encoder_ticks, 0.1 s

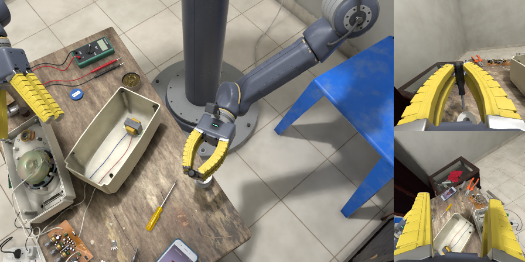R joints 22 54 -48 111 37 -32 -119, 606 -261 346, 74 45 -50, 28 -88 -38, 110. L joints 21 19 -80 67 -74 -65 -33, 567 59 156, 96 -29 4, -29 -95 -11, 17. Camera 844 107 946, -44 -7 -89, -16 99 1
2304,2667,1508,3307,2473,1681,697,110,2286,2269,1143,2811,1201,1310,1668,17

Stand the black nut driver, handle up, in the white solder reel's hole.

2304,2667,1507,3306,2473,1681,697,110,2260,2251,1146,2731,1103,1194,1855,11
